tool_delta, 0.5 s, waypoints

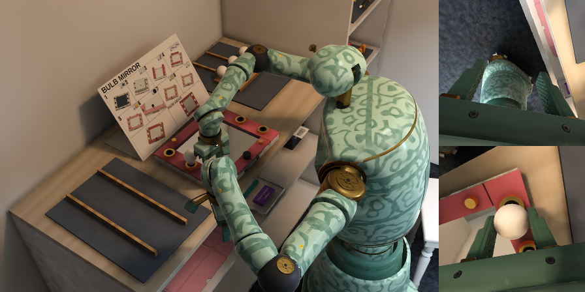R -79 1160 1154, 1 100 -1, -70 0 -71, 43. L -49 1100 863, -1 100 1, -27 -1 96, 72. Base. Camera 2029, -4 68 73, 100 5 0

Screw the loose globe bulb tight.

R500500501500500634490 L500500500
